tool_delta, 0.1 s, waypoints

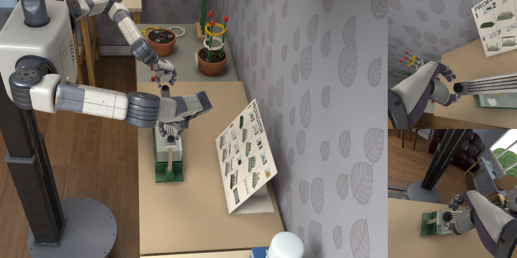R -10 1240 1196, 1 100 1, -93 1 37, 39, tips 15 20 125, 24 74 126, 7 74 126, -10 40 66, -21 39 60. L -44 1239 1510, 0 100 -1, -88 -1 -47, 39, tips 15 -20 124, 24 -74 125, 6 -74 125, -10 -40 66, -22 -39 59. Camera 2295, 5 71 70, 100 -7 0

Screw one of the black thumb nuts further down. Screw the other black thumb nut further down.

R499501499499501442501t500500500i500500500m500500500r500500500l500500500 L500501501501499442501t500501500i500500500r500500500l501500500
